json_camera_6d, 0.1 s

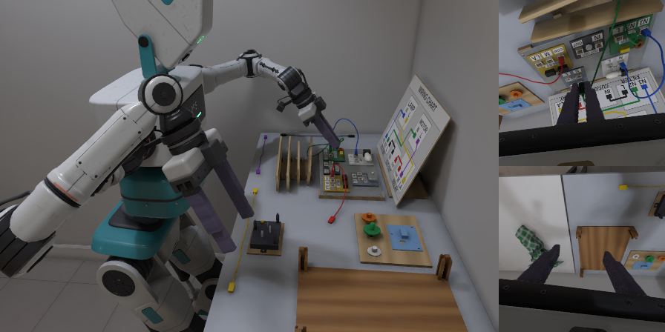R -22 107 700, 45 84 30, 31 -46 83, 89. L 279 -77 1307, 61 73 31, 25 -55 80, 12. Base. Camera 699, -5 -88 -47
{"right": {"position": [-0.022, 0.107, 0.700], "rotation": [-0.838, 0.286, 0.465, 0.306, -0.459, 0.834], "gripper": 0.089}, "left": {"position": [0.279, -0.077, 1.307], "rotation": [-0.754, 0.403, 0.519, 0.254, -0.550, 0.796], "gripper": 0.012}, "base": [0.000, 0.000, 0.000]}

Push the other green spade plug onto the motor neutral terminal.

{"right": {"position": [-0.022, 0.107, 0.700], "rotation": [-0.838, 0.286, 0.465, 0.306, -0.460, 0.834], "gripper": 0.089}, "left": {"position": [0.312, -0.040, 1.313], "rotation": [-0.681, 0.547, 0.486, 0.187, -0.512, 0.838], "gripper": 0.000}, "base": [0.000, 0.000, 0.000]}
